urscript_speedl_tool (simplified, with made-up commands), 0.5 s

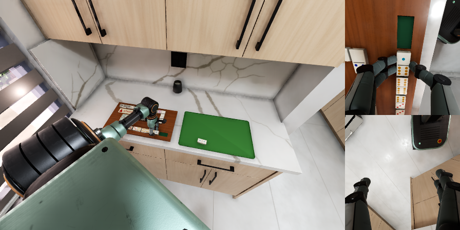R 322 664 -118, 8 100 -6, -73 10 68, 126, tips 0 -75 146, 12 74 147, -12 74 147. L -116 747 498, 0 100 0, -21 0 -98, 23, tips 0 21 145, 12 -18 147, -12 -18 147. Base. Head 40 50. Camera 783, 0 76 65, 100 0 0

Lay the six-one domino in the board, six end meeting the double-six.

right: speedl(in_tool([0.000, 0.000, 0.000, 0.00, 0.00, 0.00]), a=5)
right: rq_move(0)
right: set_thumb([0.000, 0.000, 0.000])
right: set_index([0.000, 0.000, 0.000])
right: set_middle([0.000, 0.000, 0.000])
left: speedl(in_tool([0.000, 0.000, -0.018, 0.00, 0.00, 0.00]), a=5)
left: rq_move(191)
left: set_thumb([0.000, 0.026, 0.004])
left: set_index([0.000, -0.022, 0.003])
left: set_middle([0.000, -0.022, 0.003])
set_base([0.000, 0.000, 0.000])
set_head([0.00, 0.00])
